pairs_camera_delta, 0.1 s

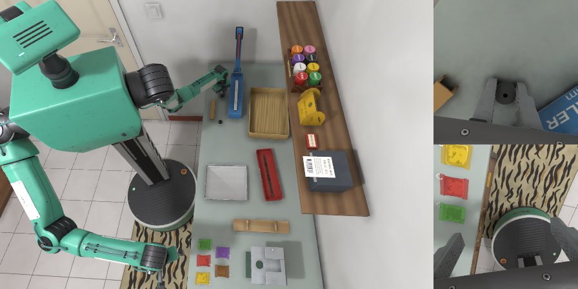R -198 467 932, 4 48 88, -94 32 -14, 110. L 34 -336 1557, 4 47 88, 84 -50 23, 23. Base. Camera 1229, -4 -47 -88

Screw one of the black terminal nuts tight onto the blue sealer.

R: position x=+0 y=+0 z=+0 | L: position x=-1 y=-6 z=-11 grip=-23 | base forward=+0 left=+0 turn_left=+0.0
